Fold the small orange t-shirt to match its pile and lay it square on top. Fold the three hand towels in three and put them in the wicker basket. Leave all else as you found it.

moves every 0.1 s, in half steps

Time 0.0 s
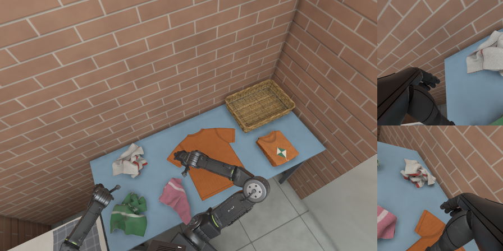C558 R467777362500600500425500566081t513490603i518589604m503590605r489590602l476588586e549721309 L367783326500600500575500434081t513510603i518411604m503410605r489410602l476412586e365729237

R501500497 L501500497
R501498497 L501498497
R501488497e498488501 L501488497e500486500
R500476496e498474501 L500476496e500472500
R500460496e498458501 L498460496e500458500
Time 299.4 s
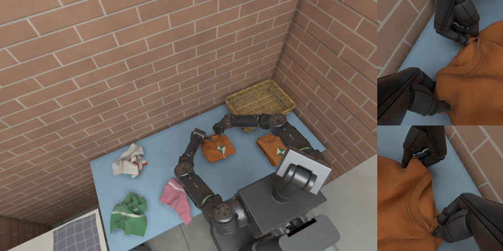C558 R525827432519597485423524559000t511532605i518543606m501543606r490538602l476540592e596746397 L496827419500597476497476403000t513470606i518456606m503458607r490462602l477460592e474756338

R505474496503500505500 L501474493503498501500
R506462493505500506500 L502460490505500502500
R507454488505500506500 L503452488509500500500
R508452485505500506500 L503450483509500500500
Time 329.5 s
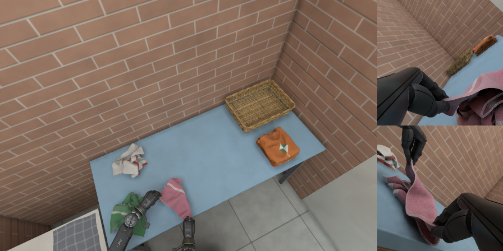C558 R471821296499579561500439579000t513532605i517541605m505542607r490539603l477540592e541799218 L433809326539578550452563439000t513468605i519458605m505459607r490462602l477460592e383773222

hold
hold
hold
hold
hold
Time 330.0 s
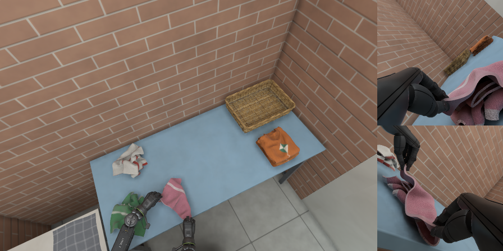C558 R471821296499579561500439579000t513532605i517541605m505542607r490539602l477540592e541799218 L433812325540577549451563440000t513468605i519458605m505459607r490462602l477460592e388778221

R502498499 L502498499
R503492501 L502492499500498500500
R505488502500498500500 L504488498
R505488502 L504488498
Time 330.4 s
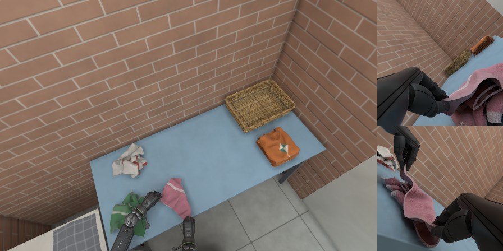C558 R471819296499579561499439579000t513532605i517541605m505542607r490539602l477540592e541799218 L433810326539577550452563440000t513468605i519458605m505459607r490462602l477460592e387777221

R505488502 L502490499
R504488503503498501500 L502488499502498499500
R504488503 L503488496
R504488503502498499500 L503488496
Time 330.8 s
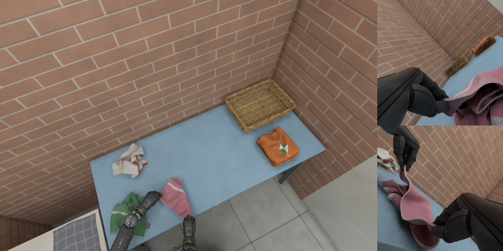C558 R471817297498579561498439579000t513532605i517541605m505542607r490539602l477540592e542799218 L433808326539577551453564440000t513468605i519458605m505459607r490462602l477460592e386776221

R505488502500498500500 L502488499
R505488502500498500500 L502488499
R505488502 L502488499500498500500
R504488503500498500500 L504490498
